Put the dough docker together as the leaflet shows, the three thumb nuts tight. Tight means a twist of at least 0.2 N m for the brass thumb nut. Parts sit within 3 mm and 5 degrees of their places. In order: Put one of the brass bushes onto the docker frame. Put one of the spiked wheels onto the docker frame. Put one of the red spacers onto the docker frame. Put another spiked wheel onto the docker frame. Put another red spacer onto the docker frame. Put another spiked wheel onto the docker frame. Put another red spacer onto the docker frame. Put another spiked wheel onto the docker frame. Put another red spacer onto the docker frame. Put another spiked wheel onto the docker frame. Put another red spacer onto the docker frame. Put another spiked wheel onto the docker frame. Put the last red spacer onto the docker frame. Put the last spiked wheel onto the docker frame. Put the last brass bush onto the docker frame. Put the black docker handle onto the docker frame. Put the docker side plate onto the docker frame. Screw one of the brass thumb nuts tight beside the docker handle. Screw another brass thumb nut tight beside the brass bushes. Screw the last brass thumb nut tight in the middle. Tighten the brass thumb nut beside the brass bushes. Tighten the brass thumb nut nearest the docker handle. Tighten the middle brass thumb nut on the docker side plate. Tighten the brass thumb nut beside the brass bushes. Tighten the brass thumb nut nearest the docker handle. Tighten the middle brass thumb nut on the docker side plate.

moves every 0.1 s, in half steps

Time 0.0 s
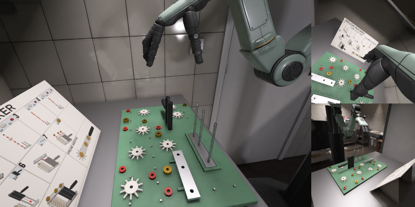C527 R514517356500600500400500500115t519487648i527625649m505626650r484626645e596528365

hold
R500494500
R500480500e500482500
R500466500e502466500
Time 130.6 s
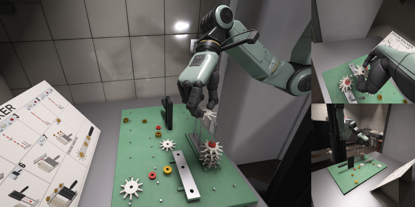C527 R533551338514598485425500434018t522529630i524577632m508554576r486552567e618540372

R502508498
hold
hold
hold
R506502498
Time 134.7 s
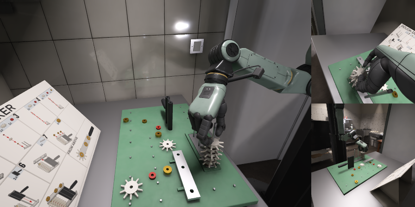C527 R540572335514598484425500434019t522529630i523579633m508554576r486552567e634542372

R498424500t500498499i500505498m500498508r500497507
R496414500t500500499i500503498m500498509r500497508
R486428496500504500500t500502500i500501499m500499508r500499507
R470452494500510500500t500503500m500500506r500500505
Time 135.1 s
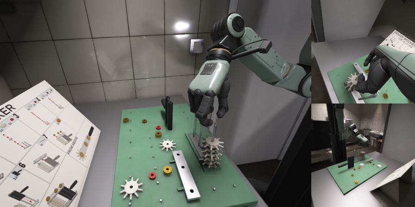C527 R538555335513598484423499436020t522528629i523583631m508552587r487548577e627542371

R448482490502522498500i500499500
R432508486504532498500r500500502
R430528486504536502500
R438542486504538502500t500501500
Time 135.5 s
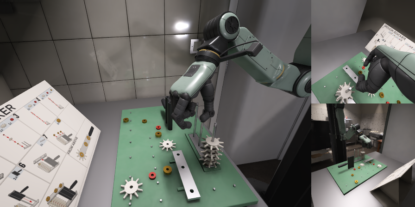C527 R526556332510598484412502453018t522530629i523582631m508552589r487549579e620540370

R448548488504538502500
R450550490504538504500
R452550492504538504500
R454552490504538504500
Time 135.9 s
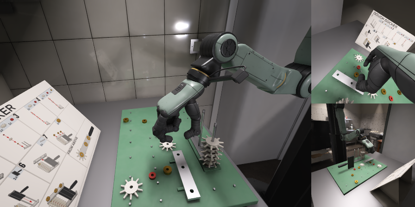C527 R514567330506599484402502480017t522531629i523582631m508552589r487549579e618540367

R456554490504538504500
R456556490506538502500
R454558490506538502500
R454560490504538504500
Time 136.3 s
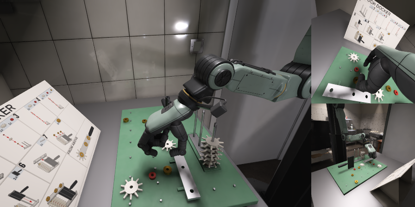C527 R503580327500599487401502512017t522531629i523582631m508552589r487549579e614539364

R456564490504536504500
R460562490504532502500
R472554494504522502500
R488544498502512502500
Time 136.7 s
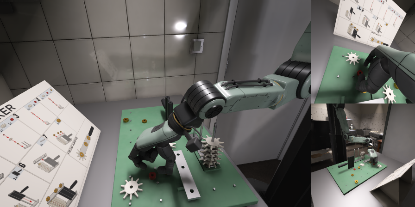C527 R495593326497599490405500531017t522531629i523582631m508552589r487549579e607536359

R498526500
hold
R500500502500502500500
hold
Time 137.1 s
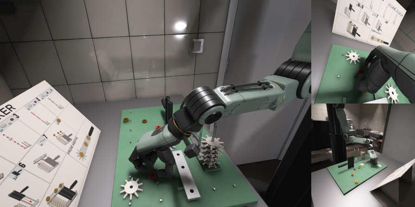C527 R495595326497599490406500533017t522531629i523582631m508552589r487549579e607536359

R500502500
hold
hold
R502508500t500501500
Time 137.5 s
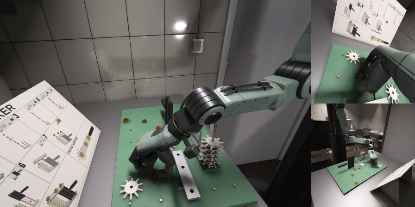C527 R495595326497599490406500533017t522531629i523582631m508552589r487549579e607536358

R502516498t500502499i500497499r500500499
R500518498t500501500i500498500r500500501
R498514500t500501499i500499499r500500501
R500510500t500503499i500497499m500500498r500500499
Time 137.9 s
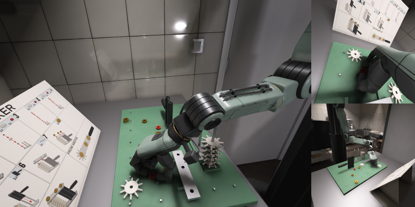C527 R495598326497599490406500533015t523532629i523580630m508552589r487548580e606536358

R500506500t500499500i500499500m500500501r500500499
R500504500t500501500i500498500m500500499r500500499
Rt500499501i500501501m500500501r500500501
Ri500502501
Rm500500501
Rt500501500i500499500
R500498500t500504500i500496500
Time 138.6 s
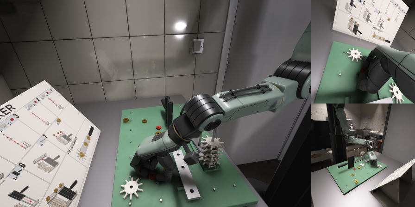C527 R495599326497599490406500533013t523533628i523579630m508552589r487549580e606536358

R500496500
R500496500t500504500i501495500
Ri501495500
R500498500
